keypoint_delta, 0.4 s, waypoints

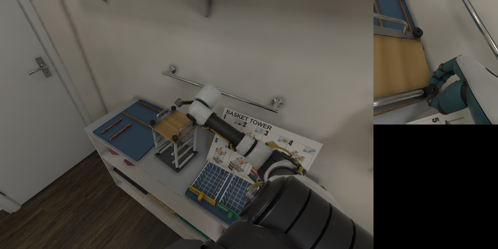R 42 533 599, -1 100 0, -15 0 99, 17, tips 14 31 124, 24 64 125, 6 63 124, -10 41 57, -22 41 52. Base. Head -43 43. Camera 786, 0 68 73, 100 0 0

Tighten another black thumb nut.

R498500500492499515512500485t502514496i499494498m500496499r500500500l500500500 B500500500 E501499
